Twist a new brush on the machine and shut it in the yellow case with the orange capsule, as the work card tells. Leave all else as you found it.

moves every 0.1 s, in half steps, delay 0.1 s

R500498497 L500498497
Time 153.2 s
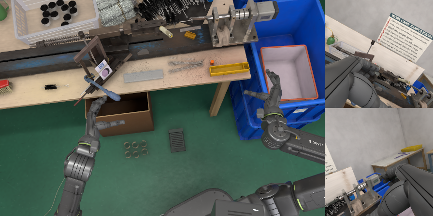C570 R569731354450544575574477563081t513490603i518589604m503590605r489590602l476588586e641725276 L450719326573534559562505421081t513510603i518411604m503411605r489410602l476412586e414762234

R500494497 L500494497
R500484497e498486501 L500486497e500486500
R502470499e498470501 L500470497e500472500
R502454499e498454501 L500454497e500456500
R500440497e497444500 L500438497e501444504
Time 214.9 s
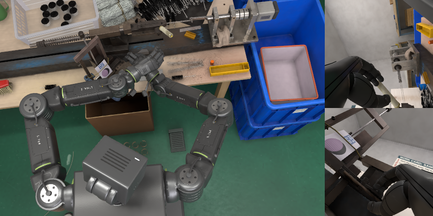C570 R450791411434540564471408528022t513522605i520557605m505557605r492534556l482533550e539764334 L481755395522538590408539506026t513480604i518442605m503441606r490441602l477439592e376742331

hold
Rt500504500i500498500m500497500
Rt500506500i500496500m500495500
Ri500496500m500495500
Rt500505500i500495500m500495500
Rt500504500i500495500m500495500
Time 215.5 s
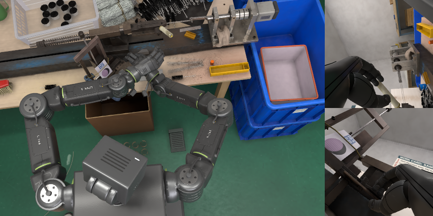C570 R450791411434540564471408528013t513527605i520553605m505552605r492534556l482533550e539764334 L481755395522538590408539506026t513480604i518442605m503441606r490441602l477439592e376742331

Rt500504500i500495500m500495500
Rt500505500i500495500m500499500
R496500495t500505500i500499500m500501500 L498502497
Rt500505500
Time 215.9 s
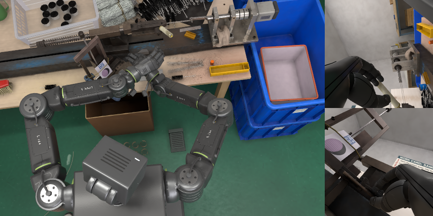C570 R450790411434540564472408528004t513532605i520549606m505549606r492534556l482533550e539764334 L481754395522538590408539506026t513480604i518442605m503441606r490441602l477439592e376742331

Rt500502499i500497499m500496499r500500499l500500499
Ri500496499r500500498l500500498
hold
Rm500497499r500500498
Rm500498499l500501499
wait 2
R503500488
R514498482
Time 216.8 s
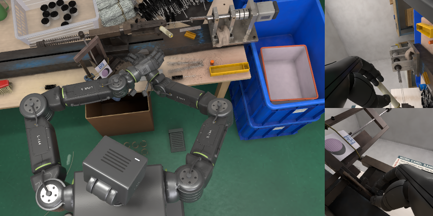C570 R450790411434540564472408528003t513533604i520548606m506548606r492534553l482534548e539764334 L481755395522538590408539506026t513480604i518442605m503441606r490441602l477439592e376742331

R535494477501504502500
R560490477505510504500
R590484485509518506500t501503499e551496471
R613480493514526509500e553494467
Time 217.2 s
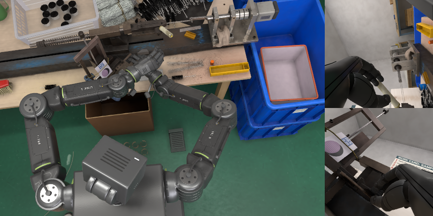C570 R457790409436539566473408528002t513533604i520547605m506548605r492534553l482534548e546763330 L481755395522538590408540506026t513480604i518442605m503441606r490441602l477439592e376742331

R627476502517530513500e552498463
R629472508518534514500e545504463
R619464515520534515500e532510469
R605454523525536514500e517508483
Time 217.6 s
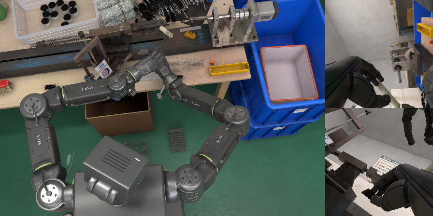C570 R478785410445529579483404523001t513534604i520547605m506548605r492534553l482534548e556762323 L482755395522538590408539506026t513480604i518442605m503441606r490441602l477439592e376742331

R589444532529536513500
R578436537532538514500
R572432542532538514500
R563432543530536515500
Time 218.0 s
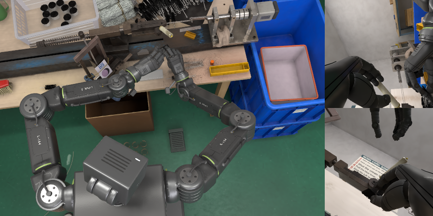C570 R493776416460512591494401510001t513534604i520547605m506548605r492534553l482534548e557763321 L481755395522538590408539506026t513480604i518442605m503441606r490441602l477439592e375742331

R548442549525528511500
R527454552519520509500
R509468547
R500480537
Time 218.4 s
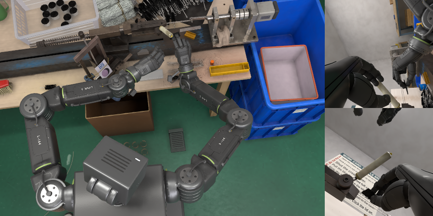C570 R502767425474497596501400497001t513534604i520547605m506548605r492534553l482534548e552764325 L481755395522538590408539506026t513480604i518442605m503441606r490441602l477439592e375742331

R496488522
hold
hold
hold
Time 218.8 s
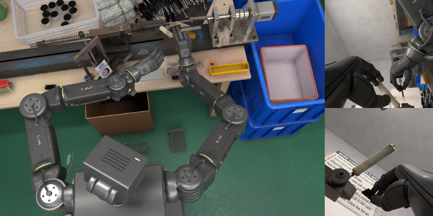C570 R502765429475496597501400496001t513534604i520547605m506548605r492534553l482534548e550763327 L481755395522538590408539506026t513480604i518442605m503441606r490441602l477439592e376742331

hold
hold
Rt500502500m500498499
hold
R496502495
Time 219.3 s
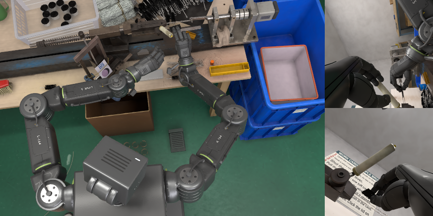C570 R502765429475496597501400496001t513533605i520547605m506547605r492534553l482534548e550763327 L481755395522538590408539506026t513480604i518442605m503441606r490441602l477439592e375742331

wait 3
R496498495
hold
R495498496498500501500
R494498499496500501500
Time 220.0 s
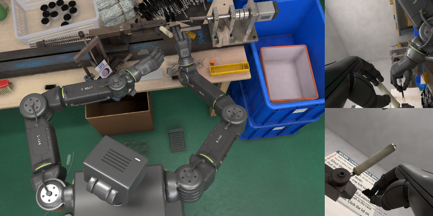C570 R501765429475496597501400496001t513533605i520547605m506547605r492534553l482534548e550764327 L481755395522538590408539506026t513480604i518442605m503441606r490441602l477439592e375742331

R496498501492500503500
R495498504491500501500
R497498502491500501500
hold
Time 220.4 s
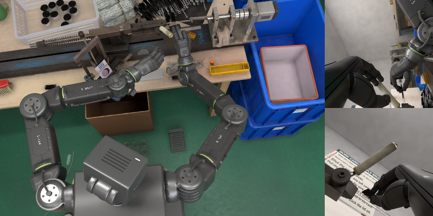C570 R501765430475499597503400500001t513533605i520547605m506547605r492534553l482534548e550763327 L481755395522538590408539506026t513480604i518442605m503441606r490441602l477439592e375742331

hold
hold
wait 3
R499498496
hold
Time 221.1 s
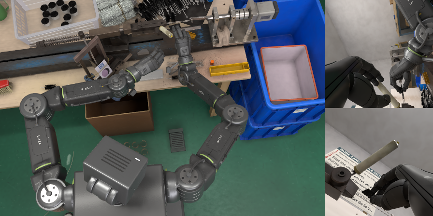C570 R501765431475501597503400502001t513533605i520547605m506547605r492534553l482534548e551763327 L481755395522538590408539506026t513480604i518442605m503441606r490441602l477439592e375742331

hold
R496498495
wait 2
R498500497
R497500500
R495500504
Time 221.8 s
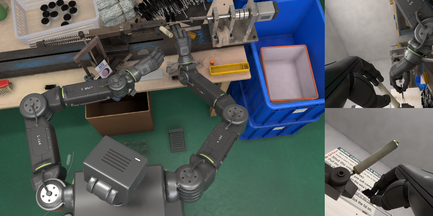C570 R501765431475501597503400502001t513533605i520547605m506547605r492534553l482534548e550763327 L481755395522538590408539506026t513480604i518442605m503441606r490441602l477439592e375742331

R495500506
R493500507500502500500
R495500506500506500500
R494498505500510500500
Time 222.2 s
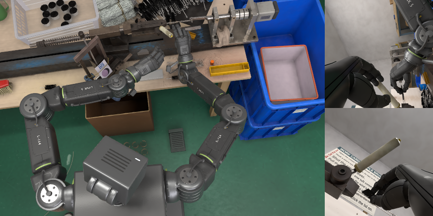C570 R501765433476501597503400502001t513533605i520547605m506547605r492534553l482534548e549763328 L481755395522538590408539506026t513480604i518442605m503441606r490441602l477439592e375742331

R492498503500514500500e467508519
R491500501500516500500
R491500501500516500500
R494500502500516500500
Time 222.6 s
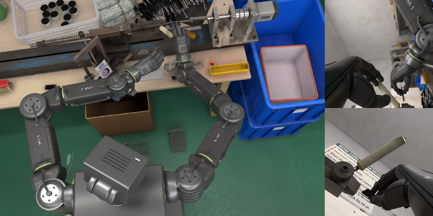C570 R501765434483501599503400502001t513533605i520547605m506547605r492534553l482534548e546763329 L481755395522538590408539506026t513480604i518442605m503441606r490441602l477439592e375742331

R492500503500516500500
R492498503500514500500
R494498502500512500500
hold
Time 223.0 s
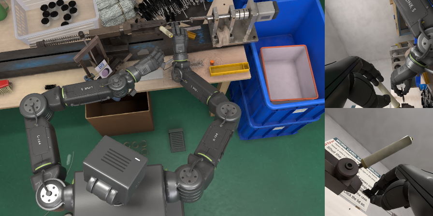C570 R500765436491501600503400501001t513533605i520547605m506547605r492534553l482534548e544765331 L481755395522538590408539506026t513480604i518442605m503441606r490441602l477439592e376742331

hold
hold
hold
Rt500501500i500499500m500499500
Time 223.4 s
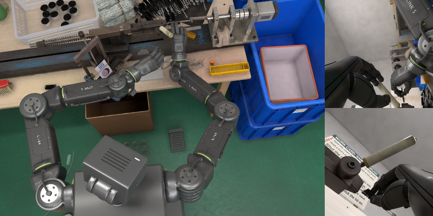C570 R500765436493501600503400501001t513533605i520547605m506547605r492534553l482534548e543765331 L481755395522538590408539506026t513480604i518442605m503441606r490441602l477439592e376742331

Rt500501500i500499500m500499500
Rt500499500i500501500m500501500
Rt500498500i500502500m500502500
Rt500497500i500503500m500503500
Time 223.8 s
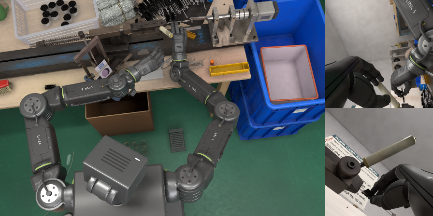C570 R500765436493501600503400501003t513533605i520547605m506548605r492534553l482534548e543765331 L481755395522538590408539506026t513480604i518442605m503441606r490441602l477439592e376742331

Rt500496500i500504500m500504500
Rt500494500i500505500m500505500r500500501l500500501
Rr500500502
Rl500500501
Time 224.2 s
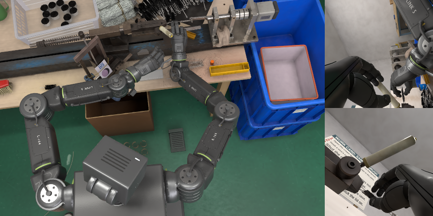C570 R500765436493501600503400501012t513528605i520552605m506553605r492534553l482534548e543765331 L481755395522538590408539506026t513480604i518442605m503441606r490441602l477439592e376742331

hold
Rr500500501l501499501
hold
hold
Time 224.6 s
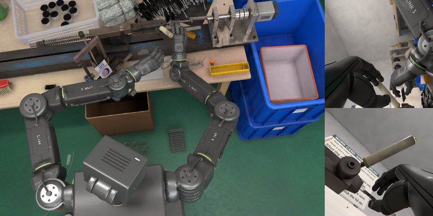C570 R500765436493501600503400501016t513526605i520553605m506554605r492534555l482533549e543765331 L481755395522538590408539506026t513480604i518442605m503441606r490441602l477439592e376742331

hold
R498502494
R497504492
R498504484
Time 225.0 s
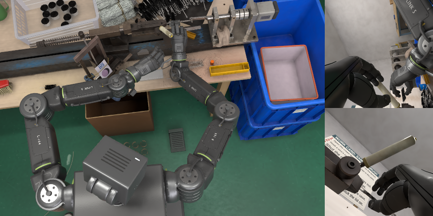C570 R500765436493501600503400501016t513526605i520553605m506554605r492534555l483533550e544765331 L481755395522538590408539506026t513480604i518442605m503441606r490441602l477439592e376742331

R499502478
R500496476
R499492481
R498490487
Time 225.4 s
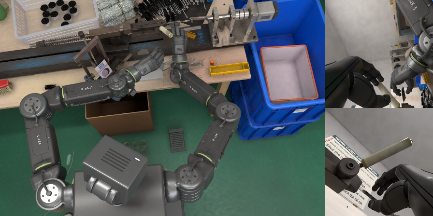C570 R501765433493501600503400502016t513526605i520553605m506554605r492534555l483533550e546765329 L481755395522538590408539506026t513480604i518442605m503441606r490441602l477439592e376742331

R496492495
R496492498
R496494501
R496492498
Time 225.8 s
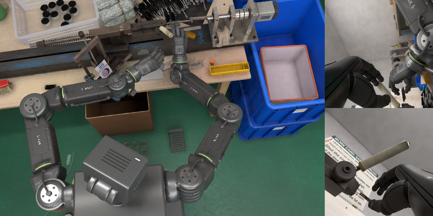C570 R501764433493501600503400501016t513526605i520553605m506554605r492534555l483533550e546765329 L481755395522538590408539506026t513480604i518442605m503441606r490441602l477439592e376742331

hold
R496492495
hold
R496494495
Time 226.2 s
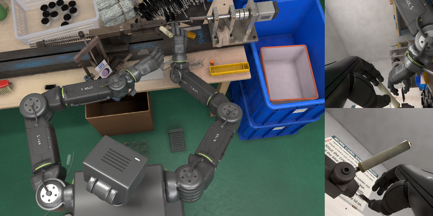C570 R501763433493501600503400501016t513526605i520553605m506554605r492534555l483533550e546764329 L481755395522538590408539506026t513480604i518442605m503441606r490441602l477439592e376742331

R496494495
hold
hold
hold
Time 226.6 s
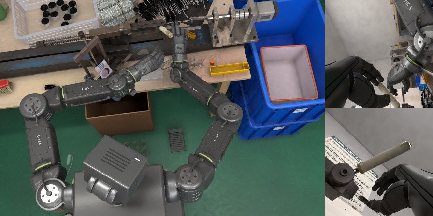C570 R500762433493501600503400501016t513526605i520553605m506554605r492534555l483533550e546764329 L481755395522538590408539506026t513480604i518442605m503441606r490441602l477439592e376742331

hold
R498500497
R499498496
R500498497
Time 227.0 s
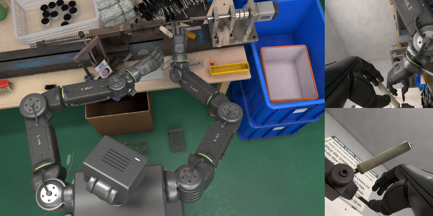C570 R501762434493501600503400501016t513526605i520553605m506554605r492534555l483533550e546764329 L481755395522538590408539506026t513480604i518442605m503441606r490441602l477439592e376742331

hold
hold
hold
hold
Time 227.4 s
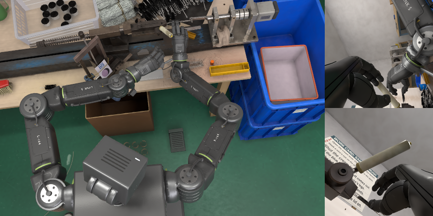C570 R501762434493501600503400501016t513526605i520553605m506554605r492534555l483533550e546764329 L481755395522538590408539506026t513480604i518442605m503441606r490441602l477439592e376742331

R496498495
hold
R496496495
hold
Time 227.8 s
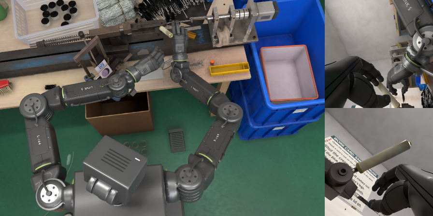C570 R501762434493501600503400501016t513526605i520553605m506554605r492534555l483533550e546764329 L481755395522538590408539506026t513480604i518442605m503441606r490441602l477439592e376742331

R496496495
R496496495
hold
hold
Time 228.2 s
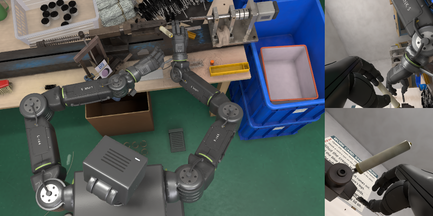C570 R501761434493501600503400501016t513526605i520553605m506554605r492534555l483533550e546764329 L481755395522538590408539506026t513480604i518442605m503441606r490441602l477439592e376742331

hold
hold
hold
hold
hold
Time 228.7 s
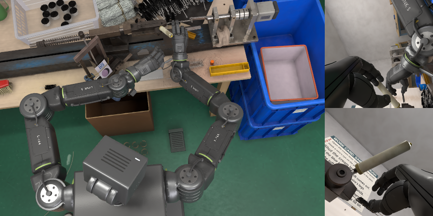C570 R501761434493501600503400501016t513526605i520553605m506554605r492534555l483533550e546764329 L481755395522538590408539506026t513480604i518442605m503441606r490441602l477439592e376742331

hold
hold
hold
hold
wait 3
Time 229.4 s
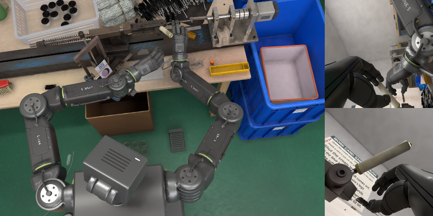C570 R501761434493501600503400501016t513526605i520553605m506554605r492534555l483533550e546764329 L481755395522538590408539506026t513480604i518442605m503441606r490441602l477439592e376742331

hold
hold
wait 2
R498500497
hold
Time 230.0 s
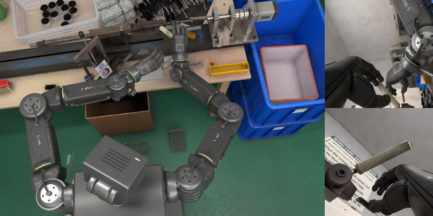C570 R501761434493501600503400501016t513526605i520553605m506554605r492534555l483533550e546764329 L481755395522538590408539506026t513480604i518442605m503441606r490441602l477439592e376742331

hold
R496498495
hold
hold
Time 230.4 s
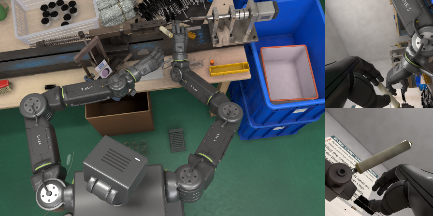C570 R501761434493501600503400501016t513526605i520553605m506554605r492534555l483533550e546764329 L481755395522538590408539506026t513480604i518442605m503441606r490441602l477439592e376742331

hold
hold
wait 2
R496504498
R496508501
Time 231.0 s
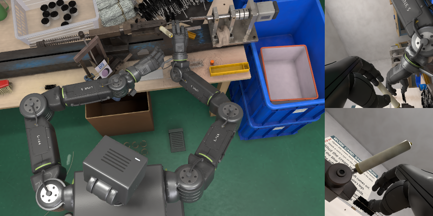C570 R501761434493501600503400501016t513526605i520553605m506554605r492534555l483533550e546764330 L481755395522538590408539506026t513480604i518442605m503441606r490441602l477439592e376742331

R495514504
R495518504
R495518504
R494516502
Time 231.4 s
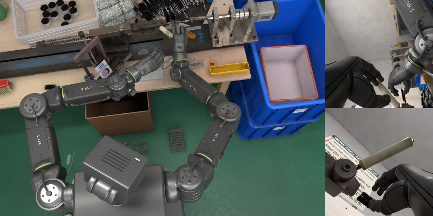C570 R501764435493501600503400501016t513526605i520553605m506554605r492534555l483533550e544765330 L481755395522538590408539506026t513480604i518442605m503441606r490441602l477439592e376742331

R494514499
R495512496
R498510494
hold
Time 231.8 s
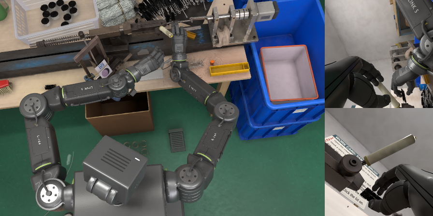C570 R500766436493501600503400501016t513526605i520553605m506554605r492534555l483533550e543766331 L481755395522538590408539506026t513480604i518442605m503441606r490441602l477439592e376742331

R499504491
R499504491
R497504490
R497502490
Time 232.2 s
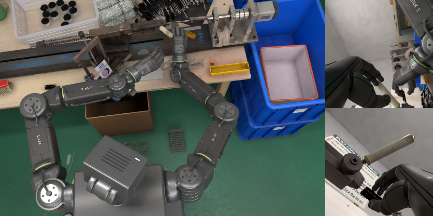C570 R501767435493501600503400501016t513526605i520553605m506554605r492534555l483533550e543766330 L481755395522538590408539506026t513480604i518442605m503441606r490441602l477439592e376742331

R497502490
R497500490
R499494488
R499488488
